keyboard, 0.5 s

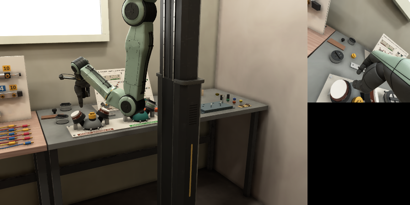R -405 433 1507, 1 100 1, -17 0 98, 12, tips 19 35 149, 21 78 150, 8 53 86, -13 49 78. Base. Camera 568, 0 27 96, 100 0 0

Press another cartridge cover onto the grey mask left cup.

> a84 f11 w48 e19 x1 middle 0 -1 4
